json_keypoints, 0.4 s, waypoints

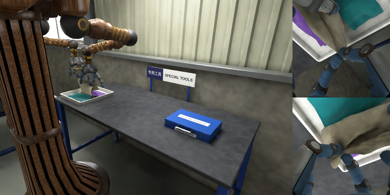R 423 255 133, 7 2 -100, 94 35 7, 0, tips 0 -10 175, 116 0 177, 0 10 174, -116 0 177. L 412 443 170, 6 2 -100, -97 -23 -7, 0, tips 0 7 175, 116 0 177, -1 -10 172, -116 0 177. Base. Camera -353 -1090 579, 69 63 -36, 68 -74 1
{"right": {"points": [414.3, 252.2, 253.1, 413.2, 251.7, 132.7, 431.9, 258.6, 134.1], "thumb": [0.0, -9.5, 174.8], "index": [115.6, 0.0, 176.7], "middle": [0.3, 9.9, 174.0], "ring": [-116.1, 0.0, 176.6]}, "left": {"points": [404.0, 440.8, 289.7, 401.9, 440.4, 169.3, 421.4, 445.0, 170.6], "thumb": [0.0, 6.7, 174.9], "index": [115.8, 0.0, 176.9], "middle": [-0.7, -9.6, 172.3], "ring": [-115.9, 0.0, 177.1]}, "base": [0.0, 0.0, 0.000]}

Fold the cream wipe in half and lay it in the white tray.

{"right": {"points": [414.1, 253.0, 251.2, 413.1, 252.6, 130.8, 431.8, 259.6, 132.3], "thumb": [0.0, 7.8, 162.7], "index": [116.1, 0.0, 176.2], "middle": [0.3, -16.2, 154.5], "ring": [-116.2, 0.0, 176.2]}, "left": {"points": [402.6, 441.2, 287.5, 401.4, 441.0, 167.1, 420.8, 445.6, 168.6], "thumb": [0.0, -11.4, 161.8], "index": [115.7, 0.0, 177.0], "middle": [0.3, 11.9, 157.1], "ring": [-115.8, 0.0, 177.2]}, "base": [0.0, 0.1, 0.000]}
